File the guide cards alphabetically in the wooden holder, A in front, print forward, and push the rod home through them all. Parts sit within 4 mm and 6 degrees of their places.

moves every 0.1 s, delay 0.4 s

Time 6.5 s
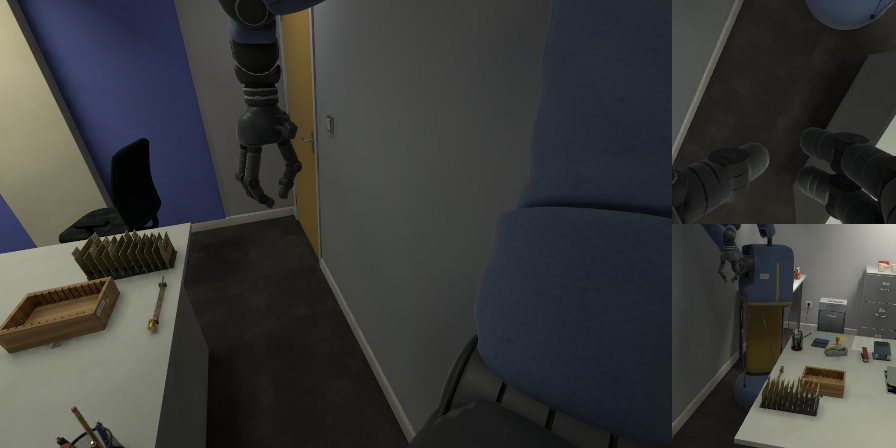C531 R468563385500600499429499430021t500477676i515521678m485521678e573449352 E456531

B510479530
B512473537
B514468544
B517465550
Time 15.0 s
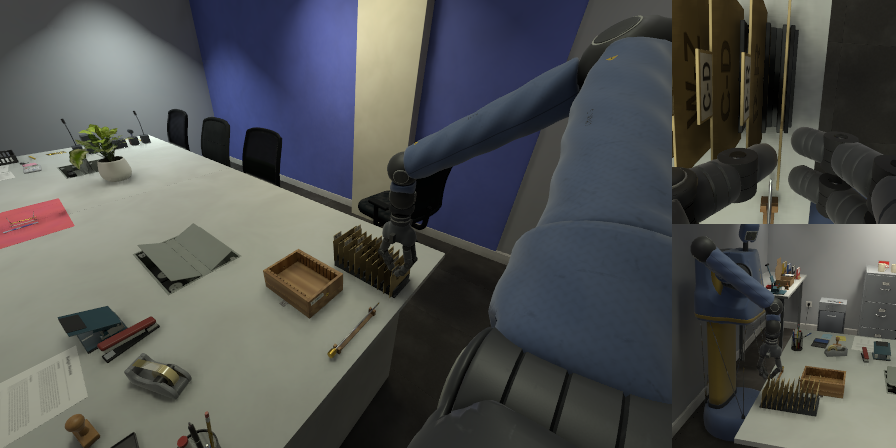C531 R552654430503600497576495436005t500485676i515512678m485512678e615501374 E456531

R500498498t500520489i500483491m500483491
R500496498t500529483i500477487m500477487
R500486499t500527484m500478488
R500473499t500528484i500477488m500478488
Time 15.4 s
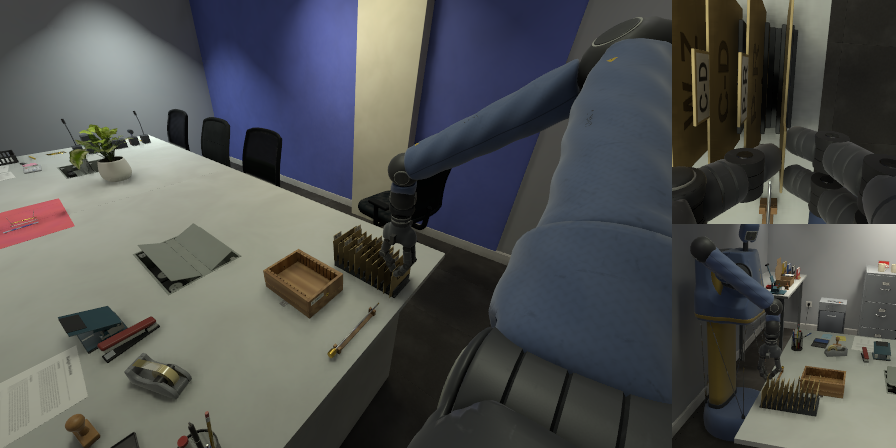C531 R552654430503600497577496436000t500488677i515509679m485509679e615501373 E456531

R500458498
R500447498
R500443499
R499443499500500499500
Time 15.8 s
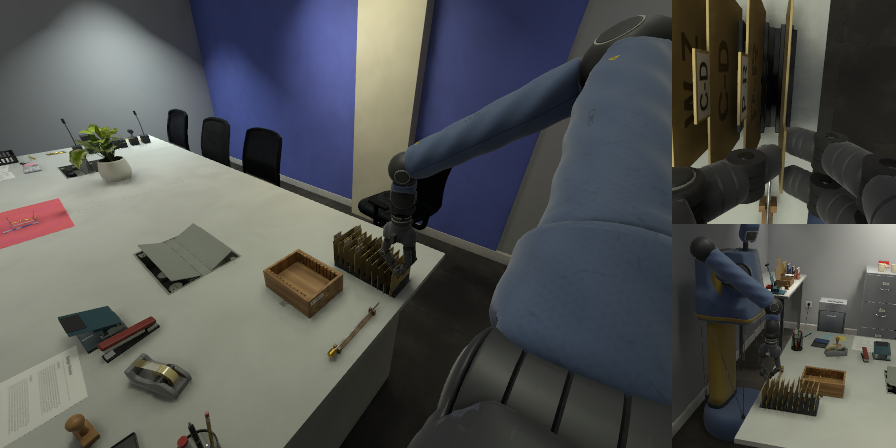C531 R552653430503600497576496436000t500490676i515508678m485507678e615500372 E456531

R496444499
R490446498500500499500e487470485
R476455497500501499500
R461467495
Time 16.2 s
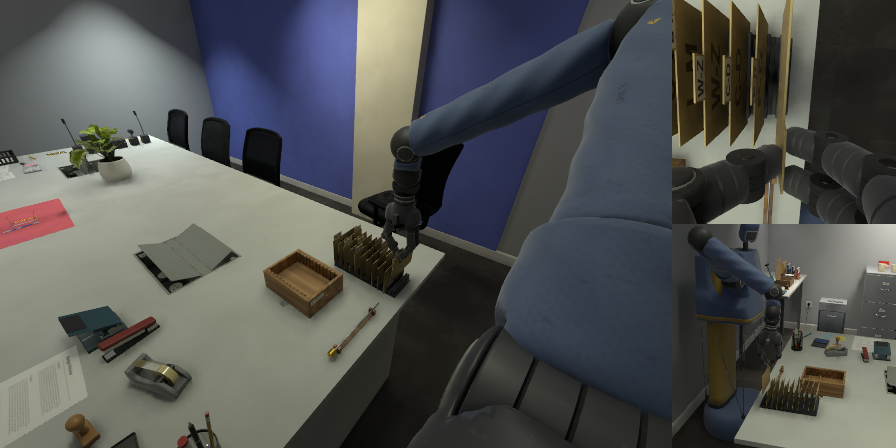C531 R552630430503600497577496436000t500490676i515508678m485507678e615485362 E456531

R450482494500500499500
R446492495
R445497494500500499500
R445498494
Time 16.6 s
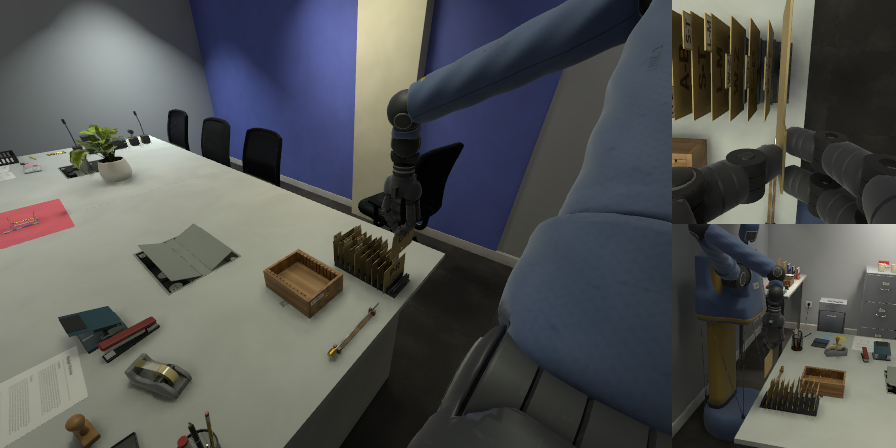C531 R547612430504600498576496435000t500490676i515508678m485507678e611475358 E456531

R445498493501500500500
R445499493
R444499494501500500500e463506521
R444499495e466512524
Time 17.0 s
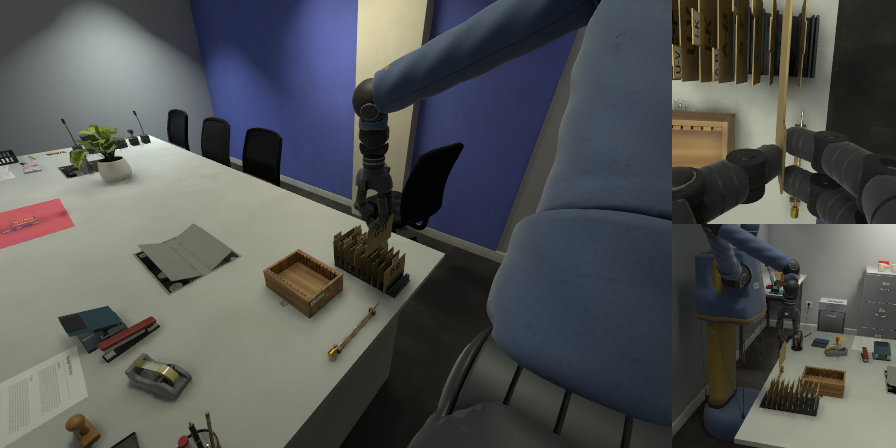C531 R526608428506600498576494435000t500490676i515508678m485507678e596471364 E456531

R445499495e468517526
R445499494e467517524
R446504494501500500500e465521525
R449511494e464523525
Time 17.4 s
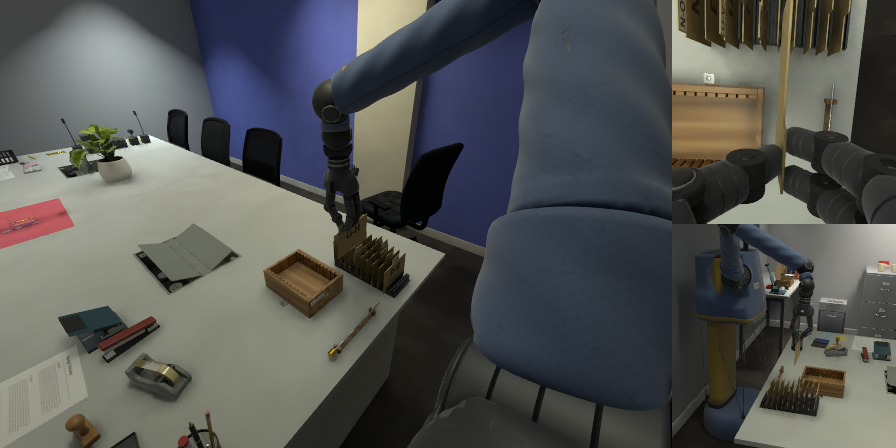C531 R501607426508600499576493435000t500490676i515508678m485507678e576471374 E456531

R461526495e469524523
R476540496e476525521
R491546498
R498543499
